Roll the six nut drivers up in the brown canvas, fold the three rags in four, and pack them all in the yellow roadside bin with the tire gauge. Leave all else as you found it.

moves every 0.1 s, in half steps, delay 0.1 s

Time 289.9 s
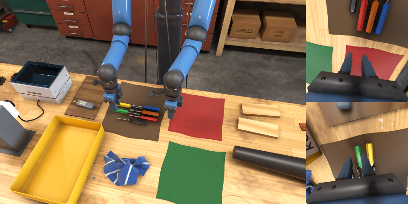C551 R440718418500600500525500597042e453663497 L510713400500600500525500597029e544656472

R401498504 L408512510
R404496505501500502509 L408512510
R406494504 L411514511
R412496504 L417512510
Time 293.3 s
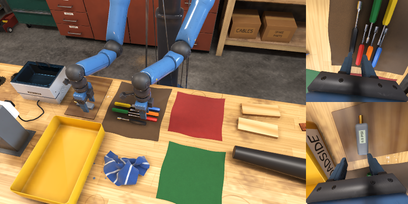C551 R411717419500600500525500597060e440684489 L482717403500600500525500597029e528672467

L462510499
L455510496
L455510496
L455510498
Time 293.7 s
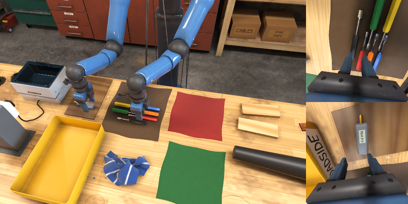C551 R411717419500600500525500597060e440684489 L475719402500600500525500597029e523667464

L460510498
L475506498
hold
hold
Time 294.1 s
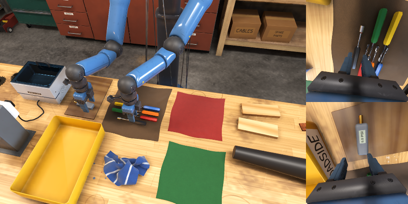C551 R411718419500600500525500597060e440684489 L468721402500600500525500597029e519662463

hold
hold
L500510500
L500520500
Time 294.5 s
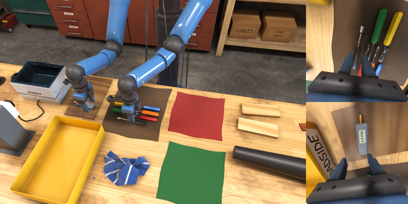C551 R411718419500600500525500597060e440684489 L468721402500600500525500597029e519663463

L500524500
L500524500
L501524502
L501522502
